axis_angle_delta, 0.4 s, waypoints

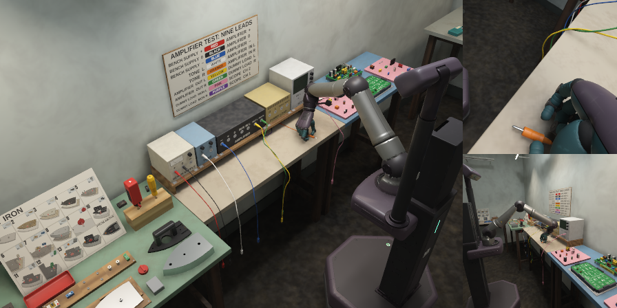R 544 -47 797, -23 -9 -97, -15 99 -5, 16, tips 17 25 106, 17 68 108, 6 44 74, -10 40 66, -22 39 60. Base. Camera -482 1246 2113, 60 -46 -65, -65 -76 -6

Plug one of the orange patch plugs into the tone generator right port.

position: -0.2 -0.2 -0.1; rotation: 0.00 0.01 1.00 7.7; gripper: 0.9; thumb: 0.1 0.4 0.0; index: 0.1 -0.5 0.0; middle: -0.1 0.0 0.0; little: 0.0 0.0 0.0
base: 0.0 0.0 0.0
